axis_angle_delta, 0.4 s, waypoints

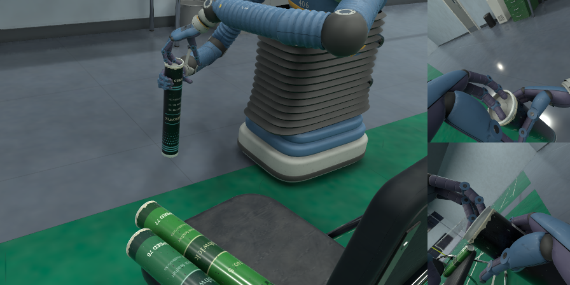R 686 -7 499, 18 98 8, 98 -18 -4, 55, tips 8 10 146, 21 83 141, 7 77 141, -9 81 137. L 677 -29 563, -3 -17 -99, -86 50 -6, 71, tips 13 27 139, 26 -76 143, 5 -43 140, -10 -77 137. Camera 1385 1251 1080, -49 -71 -50, -84 53 7

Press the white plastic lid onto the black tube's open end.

right position: 0.0 0.0 0.2; rotation: -0.93 -0.16 0.34 0.7; gripper: 4.1; thumb: 0.5 2.1 0.1; index: -0.1 -2.0 -0.3; middle: 0.0 -0.3 -0.1; ring: 0.0 -0.6 -0.1
left position: -0.2 0.0 -0.6; rotation: 0.52 0.59 -0.62 0.6; gripper: 7.9; thumb: 0.0 0.0 0.0; index: -0.6 -0.5 -0.3; middle: 0.3 -1.2 0.2; ring: -0.4 -0.8 0.0
